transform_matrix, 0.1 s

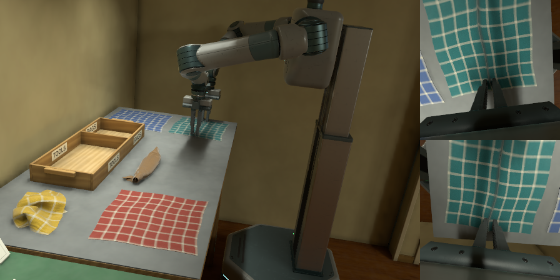R 476 -279 14, 0 0 -100, 100 -7 0, 14. L 492 -50 14, 0 0 -100, -100 7 0, 14. Base. Camera 253 1677 604, 9 -94 -34, -99 -13 10
right matrix: 0.068 0.998 0.001 0.476 0.998 -0.068 0.003 -0.279 0.003 0.001 -1.000 0.014; gripper: 0.014
left matrix: -0.069 -0.998 0.001 0.492 -0.998 0.069 0.004 -0.050 -0.004 0.000 -1.000 0.014; gripper: 0.014
base: 0.000 0.000 0.000

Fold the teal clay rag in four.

right matrix: 0.069 0.998 0.002 0.479 0.998 -0.069 0.003 -0.279 0.003 0.002 -1.000 0.012; gripper: 0.009
left matrix: -0.070 -0.998 0.001 0.495 -0.998 0.070 0.004 -0.050 -0.004 -0.001 -1.000 0.012; gripper: 0.010
